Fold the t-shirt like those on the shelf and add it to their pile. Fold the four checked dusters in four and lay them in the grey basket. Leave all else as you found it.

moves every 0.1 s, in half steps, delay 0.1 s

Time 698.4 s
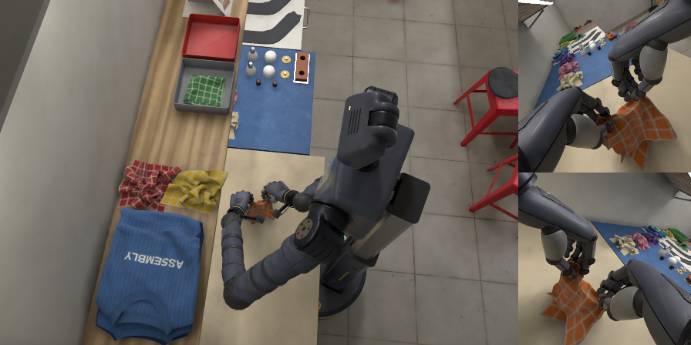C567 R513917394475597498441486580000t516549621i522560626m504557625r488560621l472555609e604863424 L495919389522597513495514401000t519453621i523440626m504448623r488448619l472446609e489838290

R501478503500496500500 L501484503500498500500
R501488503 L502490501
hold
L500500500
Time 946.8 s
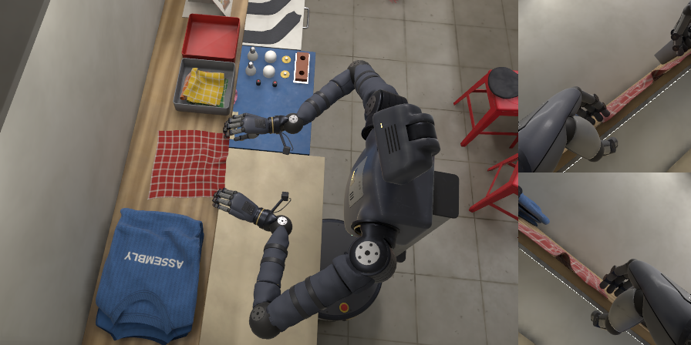C567 R479848428423564497437423490039t515520624i521574625m504574625r487575621l472576609e593829484 L474849370431564533557577470036t515478624i521427626m504427625r488427622l472425609e509814270

R496506499 Lm500501499
R500506500
R500506500
Li500502499
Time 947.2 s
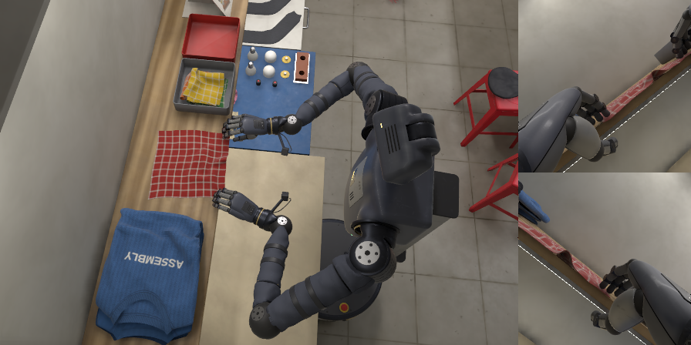C567 R478849428423564497437423491039t515520624i521574625m504574625r487575621l472576609e593830483 L474849370431564533557577470036t515478624i521427626m504428625r488427622l472425609e509814270

R502500501
R504500501
R506500500i500501500r500498500l500498500 Li501503500m500500501
R508500501t501505500i500498500m500499500r500495500l500495500 L500500500
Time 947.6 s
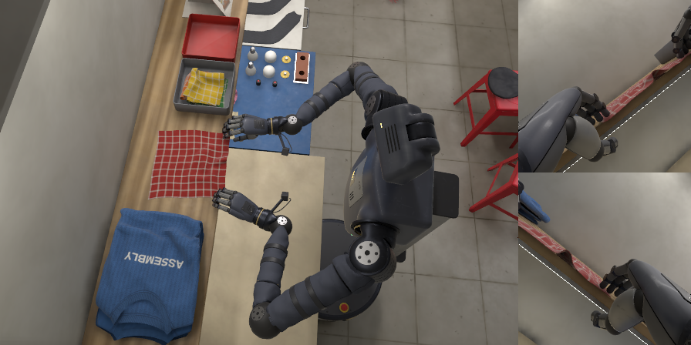C567 R479849428423564497437423491040t515520624i521575625m504574625r487575621l472576609e593830483 L474849370431564533557577470036t515478624i521428625m504428625r488427622l472425609e509814270

R508498501498498499500t500501500m500498500r500499500l500499500
R508498501t500506499m500499500r500497500l500497500
R508500501t500499500m500499500r500502500l500502500 Li499502500
R506500500r500501500 Lm500501500
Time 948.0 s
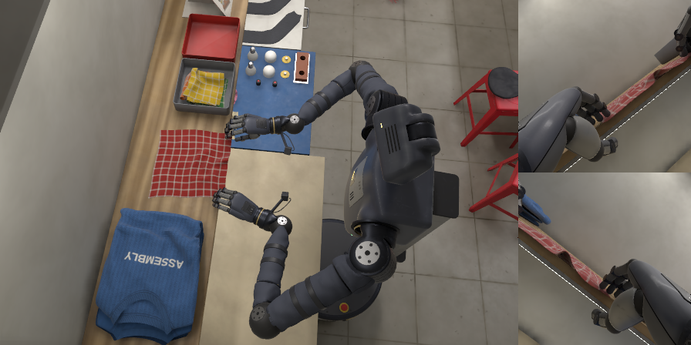C567 R481849428423564496437423491034t515524624i521573625m504573625r487571621l472573609e595829483 L474849370431564533557577470036t515478624i522428625m504428626r488427622l472425609e509814270

hold
R500500500i500499500
hold
Rt500502500i500497500m500497500r500498500l500498500 Lm500501499r500503500l500503500
R500500500499500502500t500505500i500498500m500499500r500495500l500495500 L500500500t500495499i500504499m500502499r500507500l500507500
R500498500t500503500i500497500m500497500r500497500l500498500 L500498500t500497501i500504500m500504500r500504500l500504500
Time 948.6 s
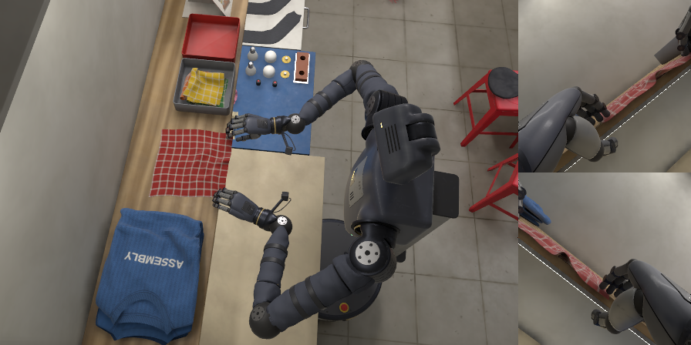C567 R481849428423564496437423491034t515523624i521572625m504572625r487572621l472574609e595828484 L474849370431564533557577470035t515478624i521428626m504428625r488429622l472426609e509814270

R500498500499500504500t500502500i500498500m500499500r500495500l500495500 L500498500499500502500t500497500i500503500m500501500r500504500l500504500
R500496500t501508498i500495499m500497499l500496500 L500498500t501492499i500506499m500503500r500502500l500503500
R501498498501500504500t500503500i500495500m500495500l500497500 L499496502501500503500t500499500i500502500m500501500
R503496499501500504500t500501500i500499500m500499500r500498500l500498500 Lt500495499i500504499m500502499r500503500l501503500e494496504
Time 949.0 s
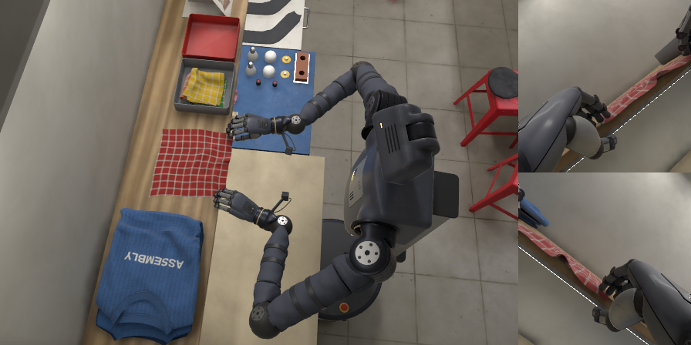C567 R481848428421562496439421491025t516529623i521568625m504569625r487566622l472568609e596829483 L474848370430563533556577470026t515472624i521431625m504431625r488434622l472432609e509814270

R503496499499500504500t500505499i500497500m500498500r500498500l500498500 L502496501t499500501i500502500m500503500r500502500
R500496500499500504500t499502500i500496500m500496500r500496500l500496500 Lt500497500i500505500m500505500r500504500l500503500
R500498500499500504500 L502496501t500498501
R502498501t499500501i500496500m500496500r500495500l501494500e500496500 L500496500501500503500t500496500i500504500m500505500r500506500l500505500
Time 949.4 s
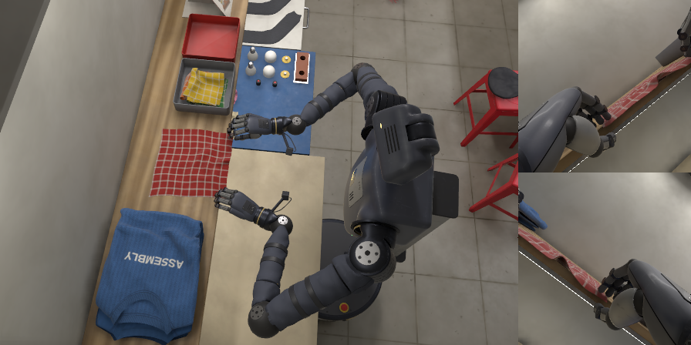C567 R481847428420559495441420491018t515532623i521564625m504565625r487563622l472566610e597831482 L474847370430563533555578471020t515470624i521435625m504435625r488437622l472435609e508813270

R503496499501500504500t500501501i500496500m500496500r500495500l501494500e499496502 L500496500i500505500m500505500r500506500l500505500
R501494498t500502500i500496500m500496500r500495500l500494500e503502499 L502496501t500496500i500505500m500505500r500506500l500505500
R498496499499500502500t500504500i500496500m500496500r500495500l500494500e501504498 L499494502t500496500i500505500m500505500r500506500l500505500
R498496499t500504500i500496500m500495500r500495500l500494500 Lt500496500i500505500m500505500r500506500l500505500
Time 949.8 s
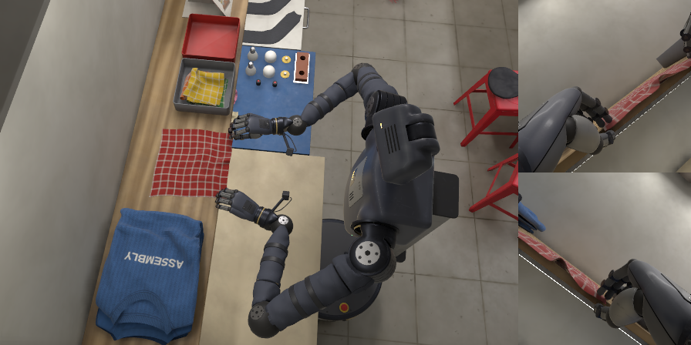C567 R481846428418557496443418491013t515532624i521560625m504560625r487558622l472559610e597831482 L474846370429562534555579471011t515466624i521441625m504440625r488444622l472441609e508813270

R498496499i500496500m500495500r500495500 L497496501t500496500i500505500m500505500r500506500l500505500
R498496499t500504500i500496500m500495500r500495500 Lt500496500i500505500m500505500r500506500l500505500
Rt500504500i500495500m500495500r500495500l500495500 Lt500496500i500506500m500505500l500505500
Rt500504500i500495500m500495500r500495500 Lt500495500i500506500m500506500l501505500
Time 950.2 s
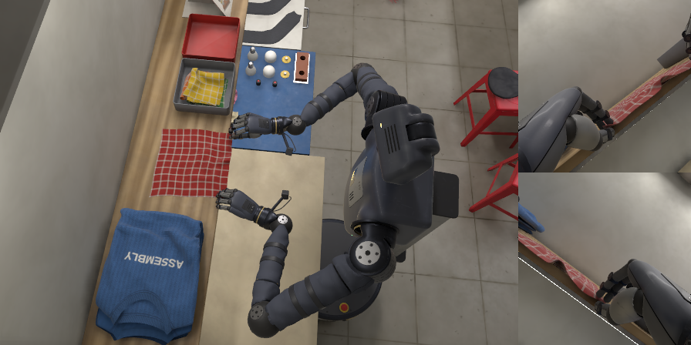C567 R481846427418557495443418492003t515537624i521555625m504555625r487552622l472554610e597831482 L474845370429562534554579471002t515462625i521446626m504445626r487451622l472447609e508812270

Rt500504500i500495500m500495500r500496500 L500502500t500494500i500507498m500507499r500501499
Rt500505500i500494499m500495500 Lt500493499m500505499
Rt500506500m500495500 Lt500493498m500504498r500501499
Rt500507499 Lt501485495i499509497m501507497
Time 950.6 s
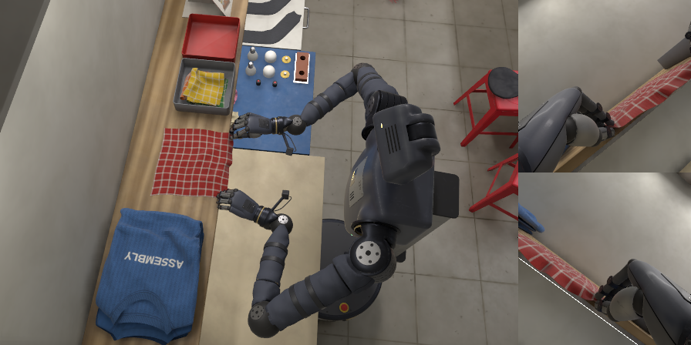C567 R481845427418557495444418492000t515538625i522551626m504550626r487547622l472549610e597831482 L474845370429561534554579471000t515461626i522448626m504447627r487452621l473451609e508812270

Rt501509499i499496499 Lt502477491i498513495m501509495r501502499
Rt501509497i499496499m501496498 Lt502475489i498515494m501510495r501502499
Rt502518493i499491496m501494496
Rt503527489i498486494m501491495 Lt502478490i497515494
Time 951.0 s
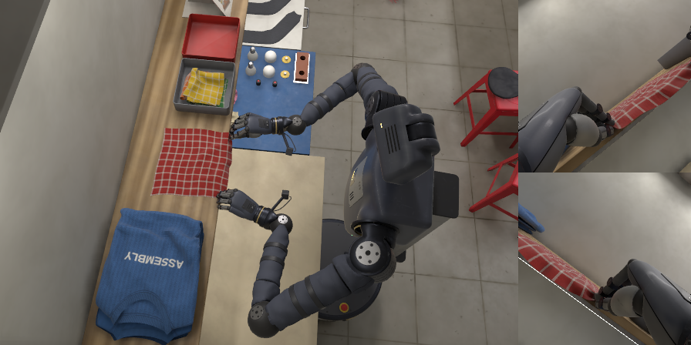C567 R481846427418557495443418492000t515541626i521549625m504549627r487547622l472549610e597831482 L474845370429561534554579471000t515457624i524448626m504447627r488454621l473451609e508812270

Lt503487495i495510496m501508497r500499500
Lt503494498i496505498m501506497
Lt504495499i498505498
Lt505494499i499506498r499499501
Rm503492496 Lt505493498i499507497m500507497
R502502501t504516493i499488495m502495496r500502500l500502500 Lt505492497i499508497
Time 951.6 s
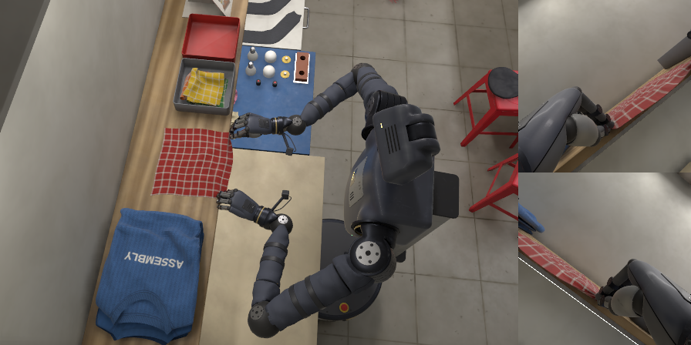C567 R481846427418557495443418492000t513546624i521551626m502549626r487547622l472549610e597831482 L474845370429561534554579471000t511454623i521450626m504447627r488453621l473451609e508812270

R506504502499500502500t503507497i500493497m502498497r500503500 Lt505491497m500508497r500501500
R508506501499500504500t501491500i501506500m501509499r500510500l500512500 Lt505490496i499509496
R506506500498500506500t501490501m501507500r500504500l500507500 Lt506489496i499510496m501508496r501502499
R502504501500500506500t502489500i500511501m501510500r500508500l500510500 Lt506488495m501508496
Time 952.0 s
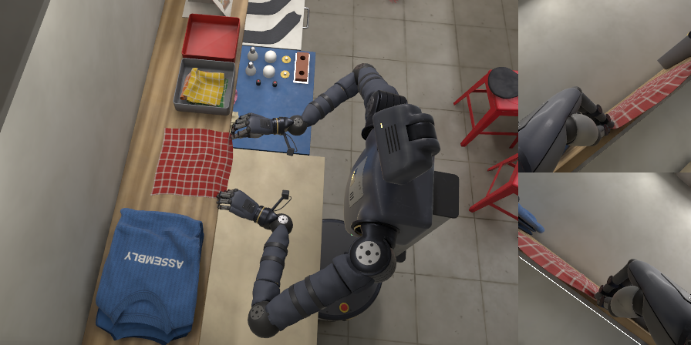C567 R482846428417556495445417492000t513544624i521552626m504550625r487550622l472553610e598831482 L474845370429561534554579471000t511454623i521450626m503447627r487453621l473451609e508812270

R497506501500500506500t501494500i500505500m500503500r500503500l500501500 Lt506487495i499511496m501509496
R494506500499502508500t500492500i500507500m500508500r500509500l501507500 Lt505489496i498510496m501508496
R491506501499502510500t500497500i500502499m500503500r500504500l500502499 Lt505495499i498506498m501506497r500499500
R489506501499502508500t500491500i500508500m500509500r500510500l500510500 Lt505496499
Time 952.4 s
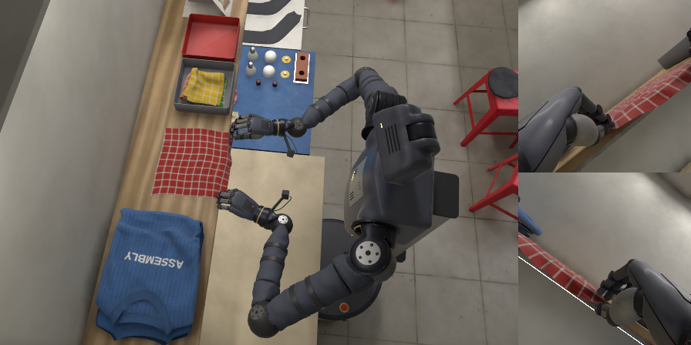C567 R482847428414551495449414493011t515534624i521561626m504559625r487558622l472561610e600834479 L474845370429561534554579471000t511453623i522451625m504447627r488454621l473451609e508812270

R489506501498502506500t500499500i500502500m500501500r500503500l500503500 Lt505496499
R489506501499502504500t500491500i500508500m500509500r500510500l500510500 Lt505495499
R491506501499502504500t500499500i500501500m500501500r500502500l500502500 Lt505494498i500507498m500508497
R491508501t500492500i500507500m500508500r500508500l500508500 Lt505493497
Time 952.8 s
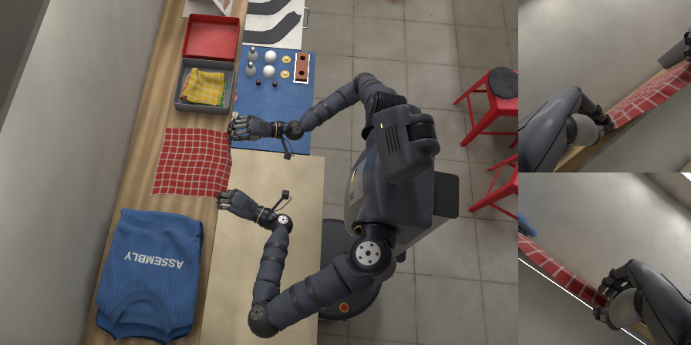C567 R480848428412547496454412494023t515528624i521566626m504566626r487566622l472568610e599838476 L474845370429561534554579471000t511453623i521450625m504446627r488453621l473451609e508812270

R492510499499502502500 Lt505491497i499508497m501508496
R494508500 Lt505490496i498508497m501508496
Lt505488496m501508496
Li499509496
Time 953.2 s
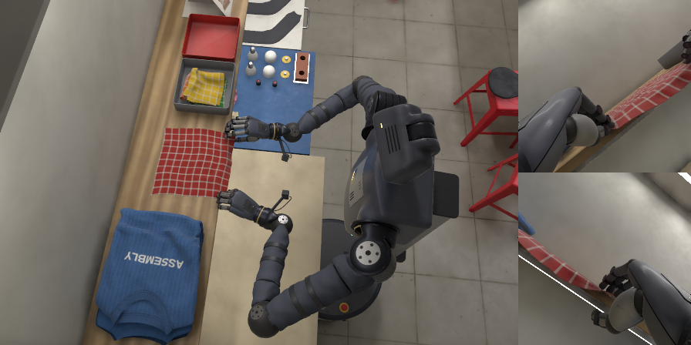C567 R478850428411545497455411495037t515521624i522573626m504573626r487573622l472576610e599839475 L474845370429561534554579471000t511454623i521451625m504448627r488453621l473451609e508812270

R500500500 Lt506486495i499510496m501508496
Lm501509496
Lt506485494i498511496
Lt506484493i498512495m501510495
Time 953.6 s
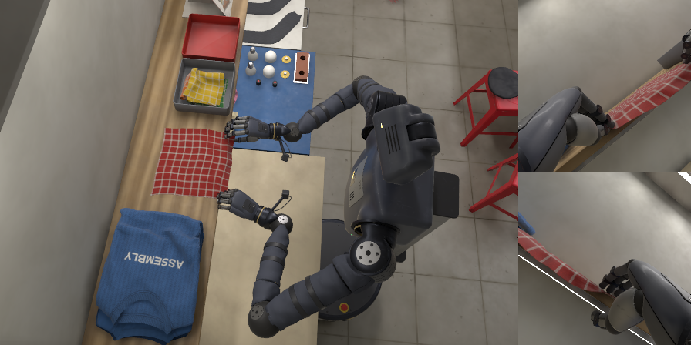C567 R478850428411545497455411495038t515520624i522573626m504574626r487574622l472576610e599839475 L474845370429561534554579471000t511453623i522451625m503447627r488453621l473451609e508812270

Lt506483492r500501500
Lt506482492
Rt500502500i499498500m500499500r500495500l500496500
R500498500500498500500t501507499i499495499m500498499r500493500l500493500
R500496500t500504500i500496500m500495500r500496500l500497500 Lt506485494i499510496
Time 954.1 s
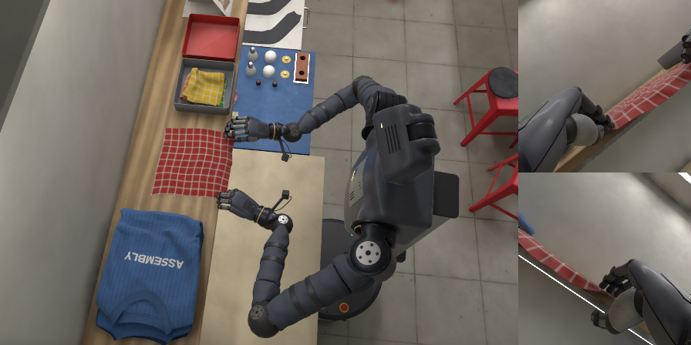C567 R479850428411545497455411495037t515521624i521573626m504573626r487571622l472574610e599839475 L474845370429561534554579471000t511453623i521452625m502447627r488454621l473451609e508812270

R500496500500498500500t500506499i500496499m500498499r500496500l500496500 Lt505491497i499507497m502508496
R502496501t500499500i500499500m500499500r500499500l500499500 Lt505497499i499504498m502506497r500499500
R503496499t501500500i500498500m500499500r500497500l500496500
R501494498t500505499i500496499m500498500r500497500l500496500 Lt505496499
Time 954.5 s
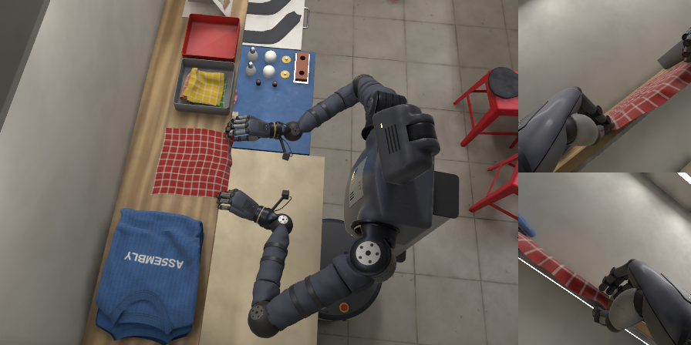C567 R479849428411545496455411494029t515526624i521569625m504570625r487567622l472570610e599838476 L474845370429561534554579471000t511453623i521452625m503447627r488454621l473451609e508812270

R503492499499500497500t500503500i500496500m500496500r500498500l500498500 Lt505494499i499505499m501507497
R504490499499500496500i500496500m500495500r500497500l500497500 Lt505493498i499505498
R504492499t500501501 Lt505492498i499506498
R502492501t500502501i500496500m500496500r500497500l500496500 Lt505492497i499507497m501508496
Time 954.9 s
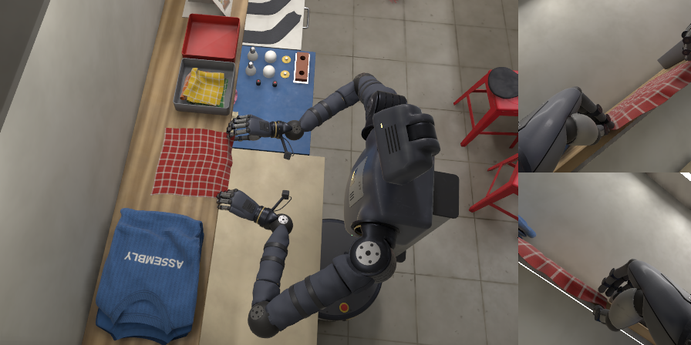C567 R480847428412547496453412495022t515528624i521565625m504566625r487564622l472566610e599838476 L474845370429561534554579471000t511453623i521452625m504447628r488453621l473451609e508812270

R502494501501500498500t500503500i500496500m500495500 Lt505491497i499508497m501509496
R500494500501500496500t500504500i500496500r500494500l500494500 Lt506489496
R501494498499500496500t500505500i500495500m500495500l500494500 Lt506488495i499509496
R501496498499500496500i500495500m500495500r500494500l501493500 Lt506487494m501509495
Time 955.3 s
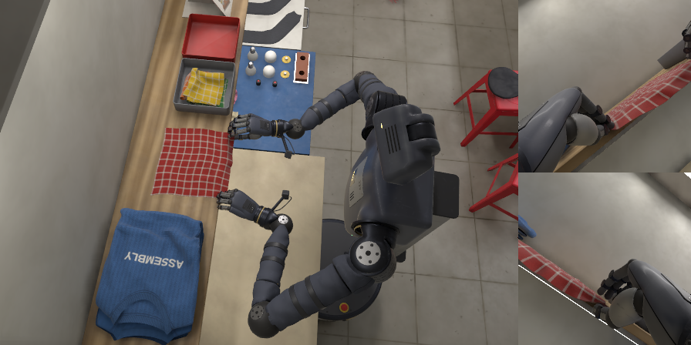C567 R481845428413548496452413495014t515532624i521560625m504561625r487559622l472561610e600836478 L474845370429561534554579471000t511453623i521452625m504447628r488453621l473451609e508812270

R500496500501500496500t500504500i500495500m500495500r500494500l501493499 Lt506486494i499510496m501510495
R500496500502500494500t500505500i500495500m500495500r500494500l500494499 Lt506485494i498510496r500501500
R500496500i500495500m500495500r500494500l500494500 Lt506484494
R498498499499500496500t499505500i500495500m500495500r500494500l500496500 Lt505483493i497511495m500511495
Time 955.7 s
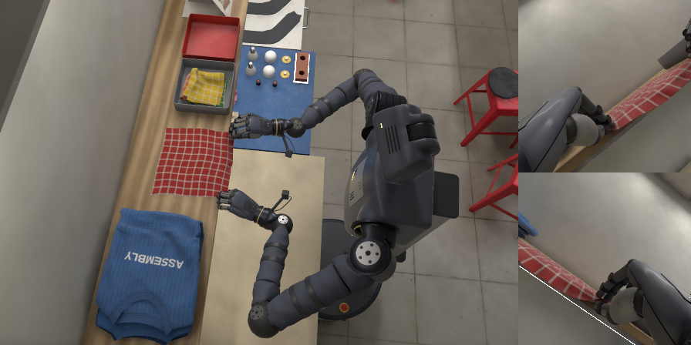C567 R481845427414552496449414494003t516537624i521554626m504555625r487552622l472553609e599835479 L474845370429561534554579471000t511453623i522452625m504447627r488453621l473451609e508812270

Rt499505500i500495499m500495500 Lr500501499
Rt500506500i500494499m500495500 Lt506489495i500510496m501509495r500501500
Rt500507500m500495500l500499500 Lt507495498i502507497m502508496r500499500
Rt501507498i500496499m500498499 Lt507498500i502506498m502507497
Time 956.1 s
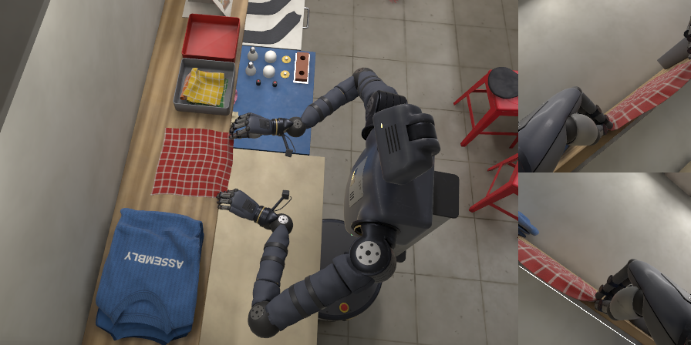C567 R481844427415553496447415494000t515539626i521552626m504550626r487547622l472549609e598834480 L474845370429561534554579471000t510452622i520451625m503447628r488454621l473451609e508812270

Rt501516495i499491497m500496498
Rt502524490i498486494m501493496 Lt505496500
Rt503527489i498485494 Lt505495499
Lt505494498i499505498m501508496
Lt505493498i499506498
Rt502524490 Lt505492497i499507497m501509495
R497500501 Lt506491496
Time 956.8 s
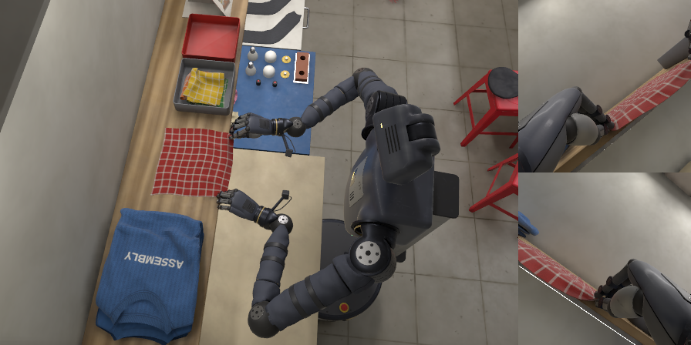C567 R481845427415553496447415494000t515542625i524552626m504549626r487547622l472549609e598834480 L474845370429561534554579471000t511452623i521452625m504446628r488453621l473451609e508812270

Rm500493496 Lt506490496i499508497m500510495
Lt506488495
Rt502524490 Lt506487495i499509496r500501500
Lt506486494
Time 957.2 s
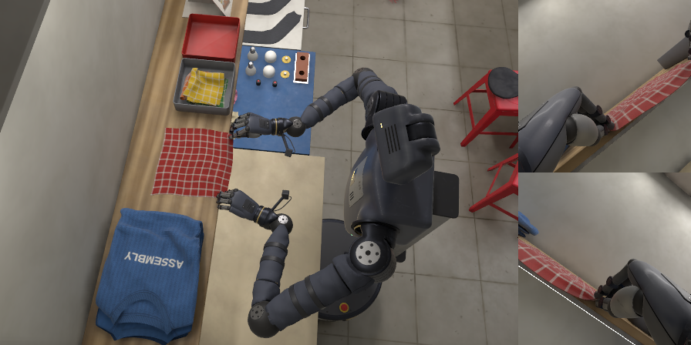C567 R481844428415553496447415494000t515542625i524552626m503548625r487547622l472549609e598834480 L474845370429561534554579471000t511453622i521453625m503447627r488453621l473451609e508812270

Lt506485494m502510495
Lt506484494i498510496r500501499
Lt505490496i498507497m501509495r500501500
R500496500501498498500t502521491i496486494m501494497 L500500500t504496499i498504499m500507497r500499500
R504490501500496494500t502520492 L504494501501498498500t504498500i499503499
R506486502502496488500t502519493i497487495 L506486500
